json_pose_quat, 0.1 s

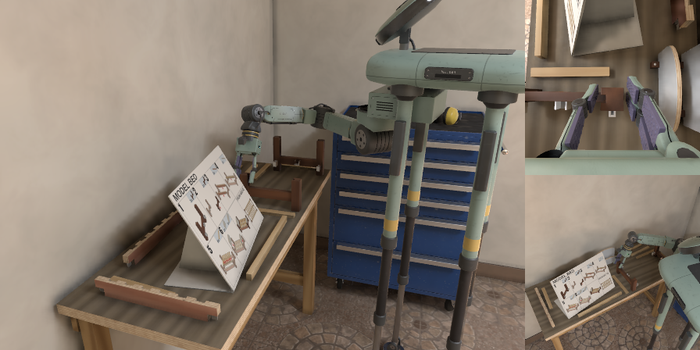R 629 237 106, -12 45 -88, 97 24 -1, 45. Base. Camera -215 1373 660, 52 -77 -36, -83 -55 -2
{"arm": {"position": [0.629, 0.237, 0.106], "rotation": [0.194, -0.600, -0.763, -0.145], "gripper": 0.045}, "base": [0.000, 0.000, 0.000]}

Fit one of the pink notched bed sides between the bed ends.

{"arm": {"position": [0.630, 0.233, 0.115]}}
